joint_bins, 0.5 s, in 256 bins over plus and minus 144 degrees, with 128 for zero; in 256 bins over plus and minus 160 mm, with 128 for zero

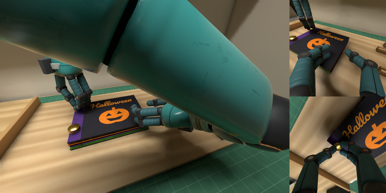R joints 99 12 -87 51 -84 77 11, 528 68 58, -1 1 -100, -68 -74 0, 7, tips 0 -11 143, 12 13 145, -12 12 145. L joints 97 -16 -108 65 -139 108 46, 450 -114 55, 83 43 -36, 45 -89 -1, 38, tips 0 28 146, 12 -27 147, -12 -27 147. Torso joints 471. Base. Head -19 30. Camera 192 -29 247, 82 -28 -50, -32 -95 0

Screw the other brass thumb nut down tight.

129 128 125 128 131 126 174 10 128 128 128 128 128 128 128 128 128 128 128 128 128 128 128 128 80 128 128 128 128 128 128 128 127 128 128 128 128 128 128 128
